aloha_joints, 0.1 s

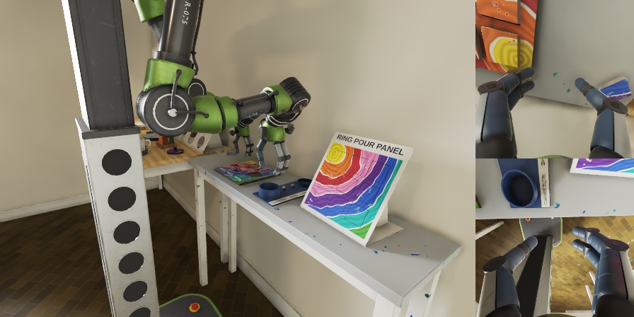R joints 4 -23 122 41 -102 91, 313 -165 154, 0 0 -100, 6 -100 0, 55, tips 0 -37 145, 12 36 147, -12 36 147. L joints 5 17 63 -38 -83 -82, 551 328 50, 2 -3 -100, -13 99 -3, 63, tips 0 41 146, 12 -39 147, -12 -40 147. Torso joints 827. Base. Camera -198 -737 420, 53 79 -30, 83 -56 0
[0.092, 0.295, 1.105, -0.671, -1.443, -1.426, 0.50, 0.000, 0.041, 0.146, 0.012, -0.039, 0.147, -0.012, -0.040, 0.147, 0.066, -0.394, 2.130, 0.713, -1.773, 1.584, 0.44, 0.000, -0.037, 0.145, 0.012, 0.036, 0.147, -0.012, 0.036, 0.147, 0.827, 0.000, 0.000, 0.000]

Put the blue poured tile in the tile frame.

[0.202, 0.271, 1.137, -0.669, -1.172, -1.777, 0.50, 0.000, 0.041, 0.146, 0.012, -0.040, 0.147, -0.012, -0.040, 0.147, 0.066, -0.393, 2.130, 0.712, -1.772, 1.584, 0.44, 0.000, -0.036, 0.145, 0.012, 0.036, 0.147, -0.012, 0.036, 0.147, 0.827, 0.000, 0.000, 0.000]
